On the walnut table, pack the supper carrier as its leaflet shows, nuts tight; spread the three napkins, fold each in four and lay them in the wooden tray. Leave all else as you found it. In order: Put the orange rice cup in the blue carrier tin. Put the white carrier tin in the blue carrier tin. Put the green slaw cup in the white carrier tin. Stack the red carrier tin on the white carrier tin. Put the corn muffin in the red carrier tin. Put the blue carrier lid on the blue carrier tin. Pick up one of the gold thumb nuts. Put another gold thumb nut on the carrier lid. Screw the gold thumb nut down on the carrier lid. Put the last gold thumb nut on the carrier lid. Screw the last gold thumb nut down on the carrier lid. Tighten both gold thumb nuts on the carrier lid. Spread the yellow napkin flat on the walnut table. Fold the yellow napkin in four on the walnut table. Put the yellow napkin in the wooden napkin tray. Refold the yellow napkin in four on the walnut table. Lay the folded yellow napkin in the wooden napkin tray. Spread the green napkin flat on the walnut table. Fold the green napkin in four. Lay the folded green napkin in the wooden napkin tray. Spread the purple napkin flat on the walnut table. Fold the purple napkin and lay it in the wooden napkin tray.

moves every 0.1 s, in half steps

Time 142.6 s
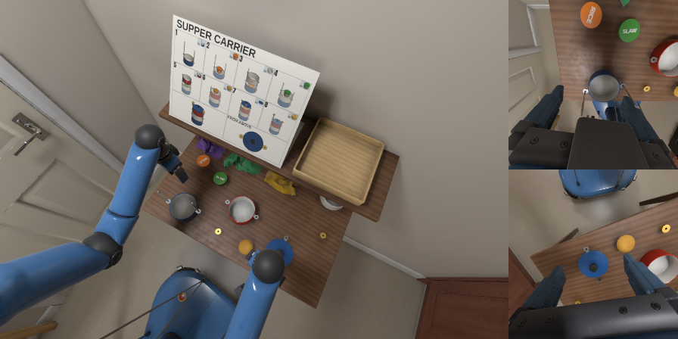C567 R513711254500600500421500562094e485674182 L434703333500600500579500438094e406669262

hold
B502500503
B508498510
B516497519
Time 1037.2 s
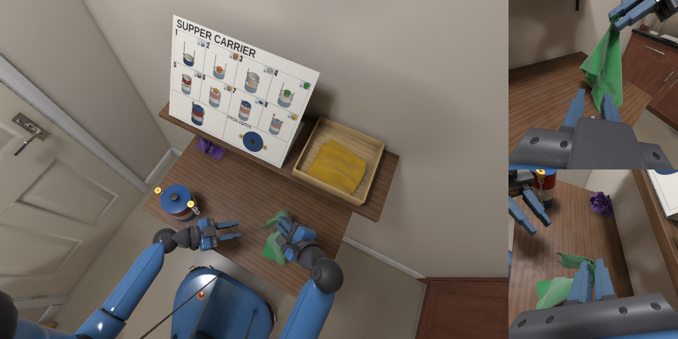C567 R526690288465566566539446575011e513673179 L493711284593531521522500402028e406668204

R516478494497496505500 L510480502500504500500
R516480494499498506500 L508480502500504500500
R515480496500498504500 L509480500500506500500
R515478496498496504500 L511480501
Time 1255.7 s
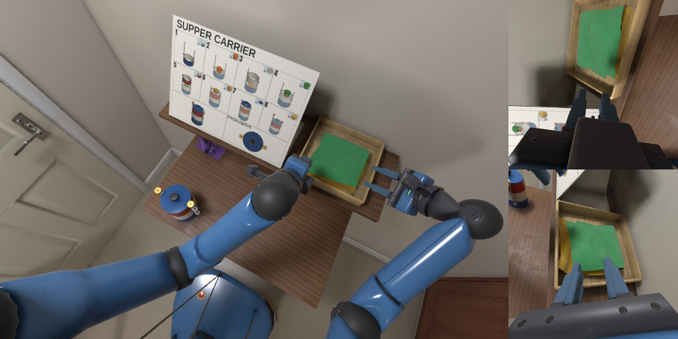C567 R582652311457566561539452579042e558650224 L536649316543566562470575441026e458661252

R497506521481512484500 L443502476502498501500
R497506521482512483508 L443502476504498502500
R497504521483510483500 L443502476
R498504519483510485507 L446502475502498501504
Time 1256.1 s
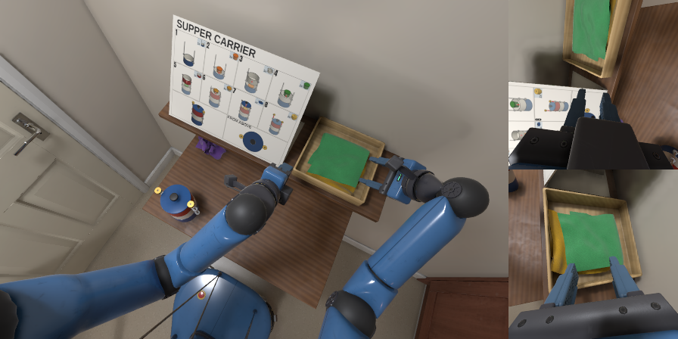C567 R582653316471578555540458582058e555648230 L523649311542565564470576442030e449666247

R500506520481510484500 L446506479504498502500
R499504522482510483508 L449512483505498504500
R497504521482510483500 L451518491506498507500
R498504519481510484508 L454526499507500508500
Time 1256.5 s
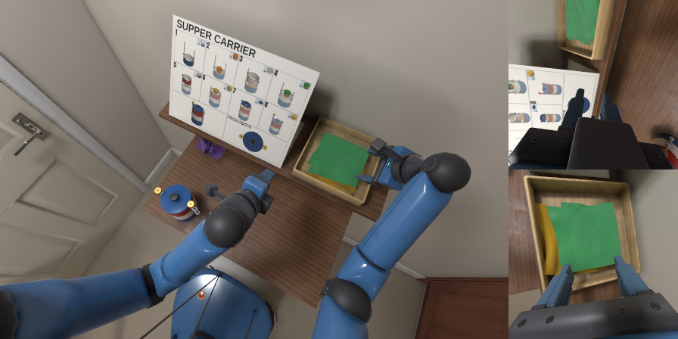C567 R582654320485588544541465584073e552644236 L512652307539564567468577445030e440670242

R499506517483510485500 L455534506508500511500
R500508518483510485500 L459536507508500511503
R501510516483508485500 L459538507510500511500
R502512514482506487500 L459538507510500511505
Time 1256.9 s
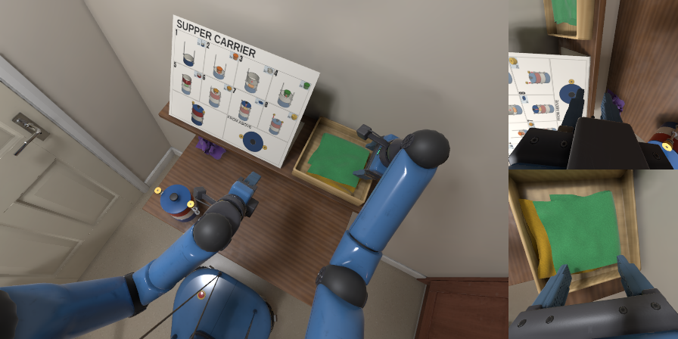C567 R582657324497595532544472586075e549639243 L503661309533562571461578451030e429672237

R504516511481506489500 L459538507509500513500
R504516511483504490500 L461538508509500513506
R505516509485504491500 L463534509508500511500
R505512509486504491500 L468528507507500508500
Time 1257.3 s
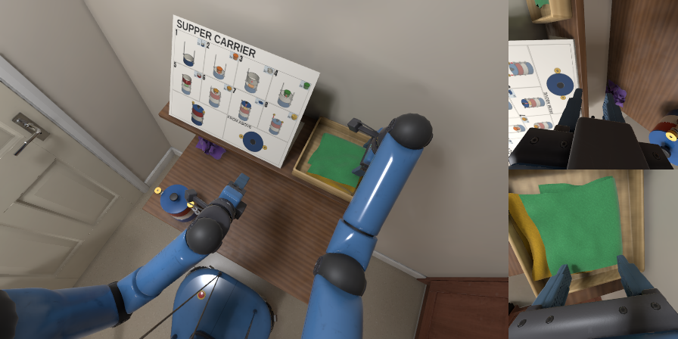C567 R583660326505598519545480587075e547634248 L494668311528560575454577456036e420673231

R502510505489502495500 L479520503506500505500
R500504504493500497500 L488512501503500504500
L493504501
L497500501
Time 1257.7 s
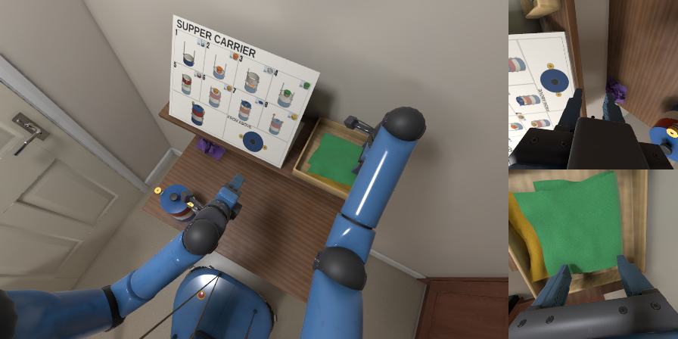C567 R583661327508599515545483588075e547631251 L492671312527559576453577457036e416673229

R501500498
hold
hold
R500502500
R500506500
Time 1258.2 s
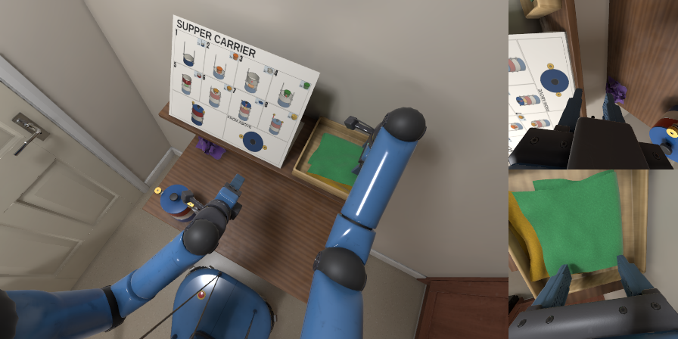C567 R583662327508599515545483588075e547632251 L492671312527559576453577457036e416673229

R500510500497500501500
R500510500
R500510500497500501500
R500510500497500501500
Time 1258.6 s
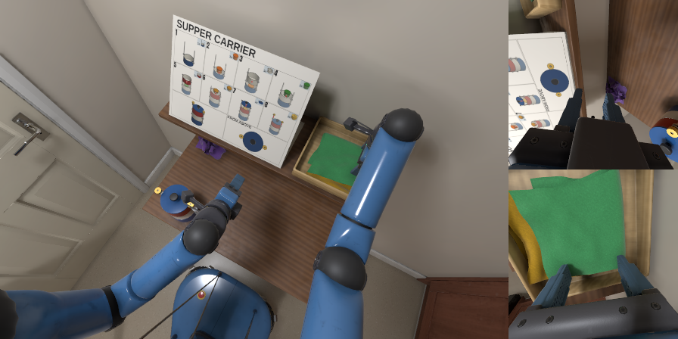C567 R583664327507599514545485588075e547631251 L492671312527559576453577457036e416673229

R500510500497500501500
R500510500497500501500
R498510499
R498510499497500501500
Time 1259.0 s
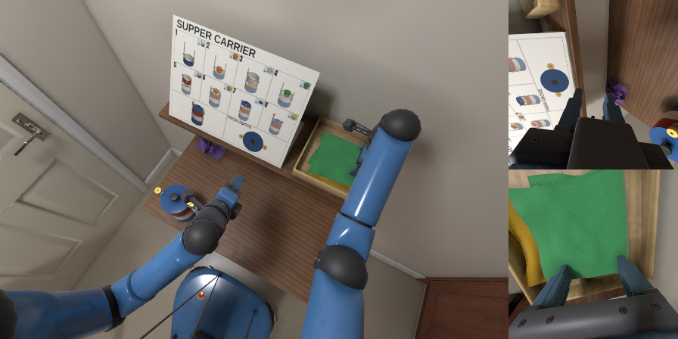C567 R583666327506599511545487588075e547631251 L492671312527559576453577457036e416673229

R500512500496500503500
R500510500
R501510498497500501500
R500512500497500501500
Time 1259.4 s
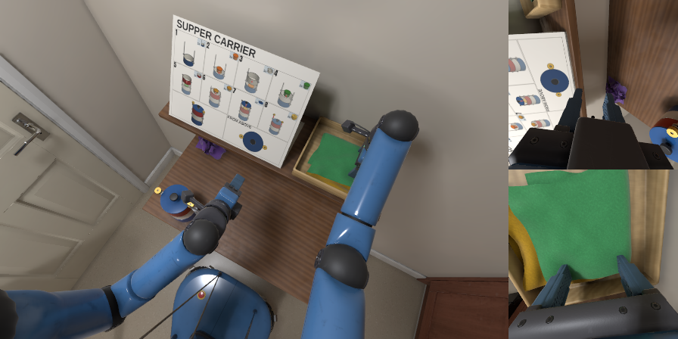C567 R583669327505599509545490589075e547630252 L492671312527559576453577457036e416673229

R500510500497500501500
R500510500
R500510500499500502500
R500510500496500503500
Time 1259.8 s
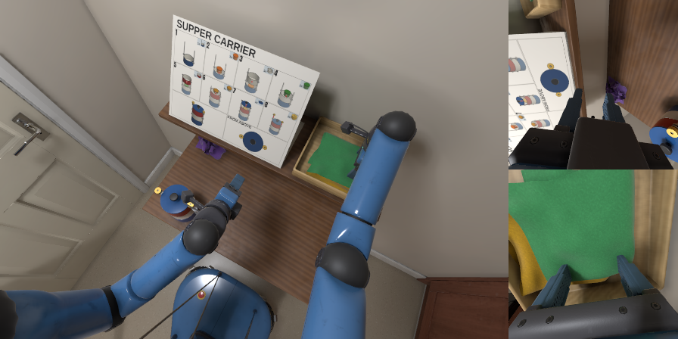C567 R583671327504600507545492589075e548629252 L492671312527559576453577457036e416673229

R500510500
R500508500
hold
R500500500
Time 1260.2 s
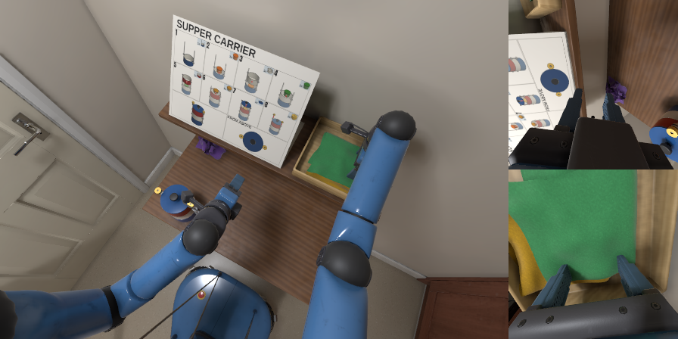C567 R583672327503600506545493589075e548628253 L492671311527559576453577457036e416673229

hold
hold
hold
hold
hold
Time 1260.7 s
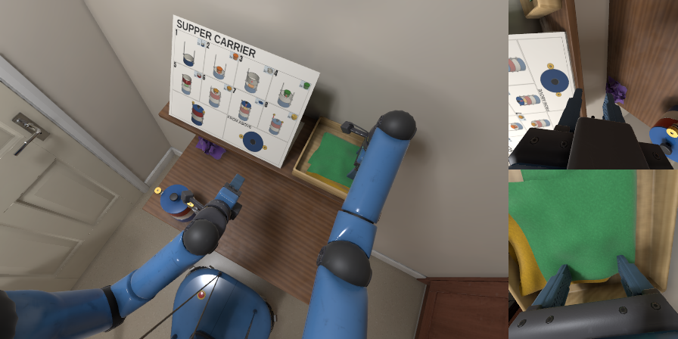C567 R583672327503600506545493589075e548628253 L492671311527559576453577457036e416673229

R501498498503500499500 L500502500
R501494498 L499504502500500504500
R499486497504500497500 L496508503501502507500
R498478499505500498500 L496512505502504510500
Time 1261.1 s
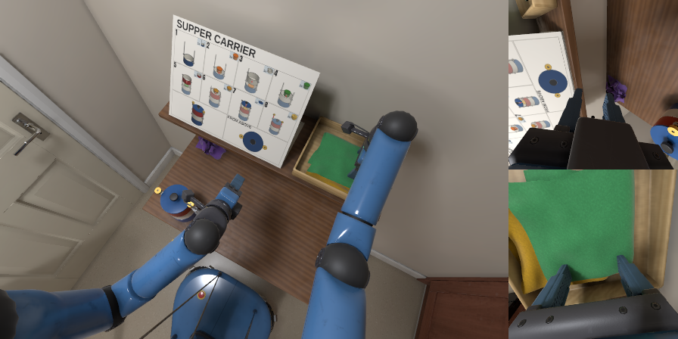C567 R583670327504600508545491589075e547629252 L491672312526560576449575458036e416673229

R498470499506500496500 L493518506503504512500
R499464497506502496500 L493520506504502515503
R496462494508500497500 L492522507503504517500
R496462494509500495500 L494522508502504519500
